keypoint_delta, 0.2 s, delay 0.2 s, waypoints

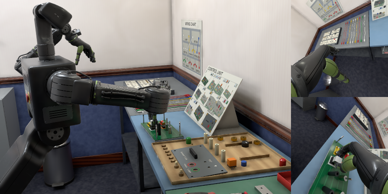R 15 522 1559, 1 100 0, -22 0 98, 16, tips 15 31 124, 24 61 125, 6 62 125, -10 43 56, -22 42 50. L -350 258 1868, 0 100 -1, -70 -1 -71, 96, tips 15 12 123, 21 -106 124, 4 -106 125, -13 -107 122, -28 -104 102. Base. Camera 579, -1 25 97, 100 5 0

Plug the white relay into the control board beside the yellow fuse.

R499509499498500515504500487t505537483i496480492m499483492r500500500l501498501 L499500499 B500500500
